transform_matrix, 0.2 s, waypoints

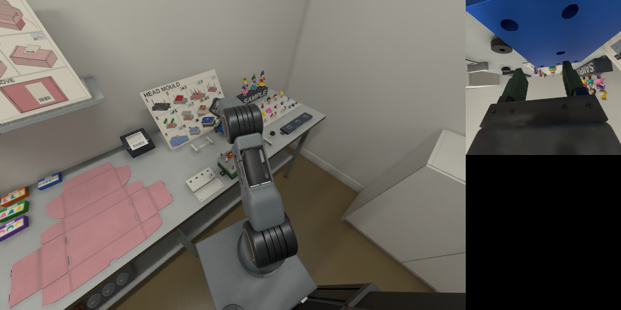R 634 -215 68, 15 -64 -76, 97 23 0, 62. Base. Head -27 49. Camera 9 131 611, 58 -30 -76, -45 -89 0
matrix: -0.176 0.974 0.146 0.634 0.735 0.229 -0.638 -0.215 -0.655 -0.004 -0.756 0.068; gripper: 0.062
base: 0.000 0.000 0.000
head: -0.468 0.858

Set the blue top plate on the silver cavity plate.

matrix: -0.170 0.974 0.152 0.634 0.732 0.228 -0.641 -0.215 -0.659 0.002 -0.752 0.065; gripper: 0.052
